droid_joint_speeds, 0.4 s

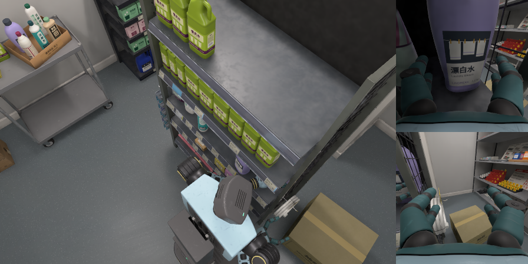R joints -41 33 -44 122 76 75 19, 292 -206 105, 95 -32 -1, -32 -95 0, 90, tips 19 -53 131, 19 53 131, -19 53 131, -19 -53 131. L joints 6 20 -55 92 89 35 21, 507 9 75, 94 -33 1, -33 -94 0, 112, tips 19 68 130, 19 -68 130, -19 -68 130, -19 68 130. Torso joints 733. Base. Camera -169 -183 1655, 28 39 -88, 78 -62 -3

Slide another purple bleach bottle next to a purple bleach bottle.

[0.00, 0.00, 0.00, 0.00, 0.00, 0.00, 0.00, 0.20, 0.000, 0.000, 0.000, 0.000, 0.000, 0.000, 0.000, 0.000, 0.000, 0.000, 0.000, 0.000, 0.18, -0.16, 0.02, -0.29, -0.04, -0.07, 0.10, 0.00, 0.000, 0.000, 0.000, 0.000, 0.000, 0.000, 0.000, 0.000, 0.000, 0.000, 0.000, 0.000, 0.000, 0.000, 0.000, 0.000]
